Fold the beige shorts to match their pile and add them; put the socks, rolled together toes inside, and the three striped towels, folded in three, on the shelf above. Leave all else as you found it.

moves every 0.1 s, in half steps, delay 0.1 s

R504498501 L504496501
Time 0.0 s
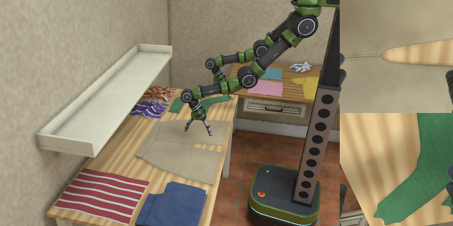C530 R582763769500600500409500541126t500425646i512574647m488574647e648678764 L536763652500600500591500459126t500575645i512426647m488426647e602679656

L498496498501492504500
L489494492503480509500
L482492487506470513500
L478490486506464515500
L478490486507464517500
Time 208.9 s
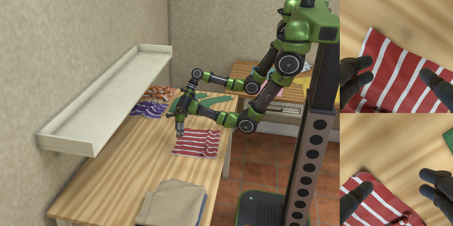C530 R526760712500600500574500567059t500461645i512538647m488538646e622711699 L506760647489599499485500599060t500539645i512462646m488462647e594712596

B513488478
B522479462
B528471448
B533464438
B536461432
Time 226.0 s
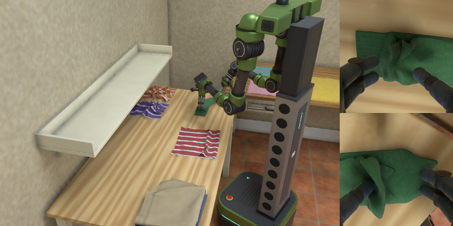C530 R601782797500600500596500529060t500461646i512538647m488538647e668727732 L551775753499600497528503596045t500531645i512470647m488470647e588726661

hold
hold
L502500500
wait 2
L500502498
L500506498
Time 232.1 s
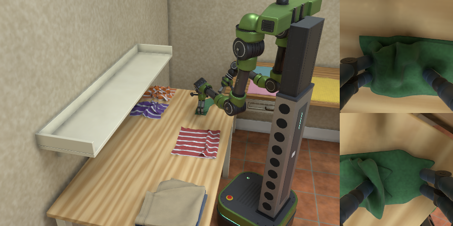C530 R601782797500600500596500529060t500461646i512538647m488538647e668727732 L551783751500600498528502596064t500543645i512462646m488462646e589726659

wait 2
L500484498t500499500
L501470496
L500458498
L501454494
L492446472t500501500i500499500m500499500
L480442448502498500500t500503500i500495500m500495500
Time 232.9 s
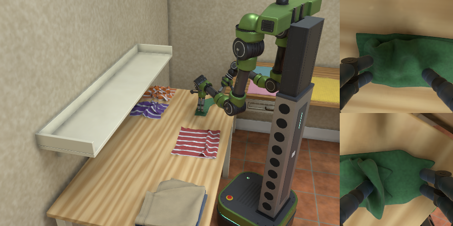C530 R601782797500600500596500529060t500461646i512538647m488538647e668727732 L551777750500600498528502596063t500542645i512463646m488462646e589726659

L472438431502494500500t500504500i500492500m500493500
L467440422502494500500t500496500i500501500m500501500
L463454409500492500500t500493500i500506500m500506500
L457472396500490500500t500497500i500503500m500503500
L453484387500488500500t500494500i500504500m500504500
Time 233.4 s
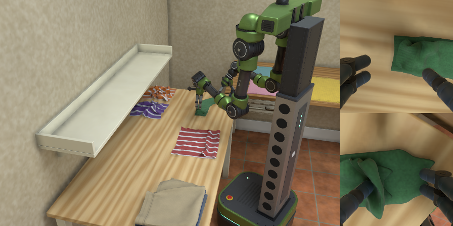C530 R601782797500600500596500529060t500461646i512538647m488538647e668727732 L544764733499600500524501597061t500540645i512462647m488461646e593727650

L451486383500488500500t500499500i500499500m500500501
L451486383498488500500i500499500m500500501
L451488383498488500500i500499500m500499500
L449488385498486500500t500501500
L449488383498486502500
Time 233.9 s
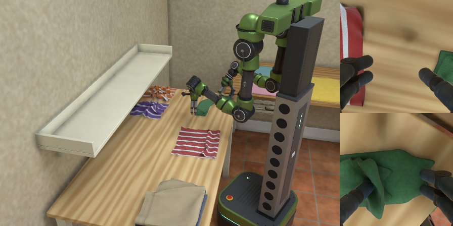C530 R601782797500600500596500529060t500461646i512538647m488538647e668727732 L533761708500600500515500599060t500538645i512462647m488462647e600727644

L449488383498488502500
L451488383498488502500
L451488383498488500500
L451488383498488500500
L449488383498488500500
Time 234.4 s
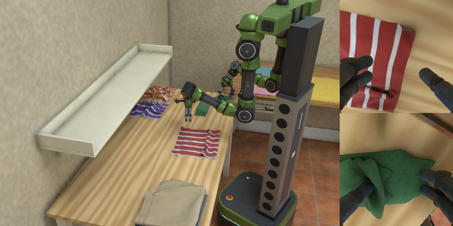C530 R601782797500600500596500529060t500461646i512538647m488538647e667727732 L522758684500600500506500600060t500539645i512462647m488462647e601727645

L449488383498486500500
L449486383498486502500
L452488389498488502500
L467490422
L484494461498496500500
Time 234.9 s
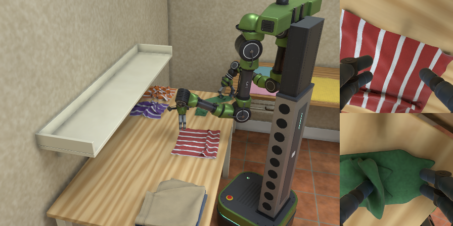C530 R601782797500600500596500529060t500461646i512538647m488538647e667727732 L511756659500600500496500600060t500539645i512462647m488462647e594727646

hold
hold
hold
R500502498
hold
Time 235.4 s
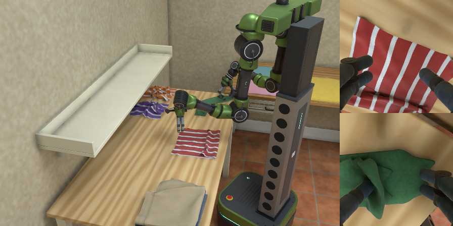C530 R601782797500600500596500529060t500461646i512538647m488538647e668727732 L509755654500600500494500600060t500539645i512462647m488462647e591727646

R500504498498500500500
R500504500
hold
R500500500500500498500
R502500498
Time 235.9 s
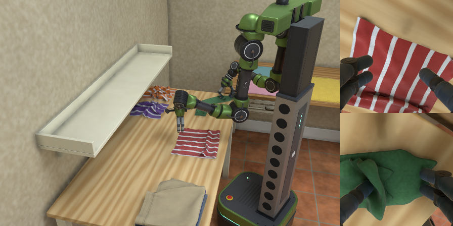C530 R600783797501600500596500529060t500461646i512538647m488538647e667727732 L509755654500600499494501600060t500539645i512462647m488462647e591727646

hold
R502500498t500500499
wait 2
R502502500
R502506500
R502508498
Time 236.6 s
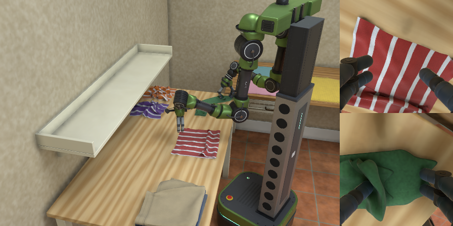C530 R600783797501600500596499529060t500461645i512538647m488538647e667727732 L509755654500600499494501600060t500539645i512462647m488462647e591727646

R502508498t500500501
hold
hold
hold
R502508498t500501500i500499500m500499500
R500508498t500505499i500496499m500496499
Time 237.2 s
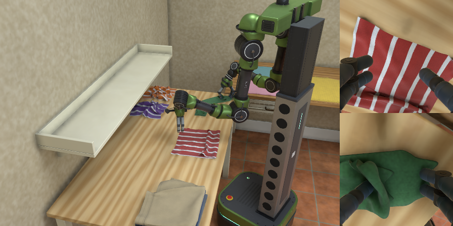C530 R600783797500600500596500529059t500461645i512538647m488538647e667727732 L509755654500600499494501600060t500539645i512462647m488462647e591727646

R498506498t500504500i500495500m500495500
R498506498t500508499i500494499m500494499
R498504498t500501501i500499500m500499500
R498506498t500503500i500498500m500498500
R498504498t500509499i500492499m500492499
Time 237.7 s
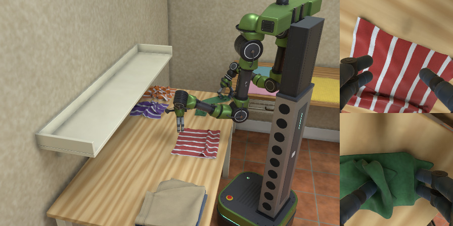C530 R599784796501600500596500529050t500466645i512533646m488533646e667727732 L509755654500600499494501600060t500539645i512462647m488462647e591727646

R496506497t500504501i500496501m500496501
R496506497t500503501i500496500m500496500
R497504495t500503502i500497501m500497501
Rt500504499i500495499m500495499
R498506498t500500501i500499500m500499500
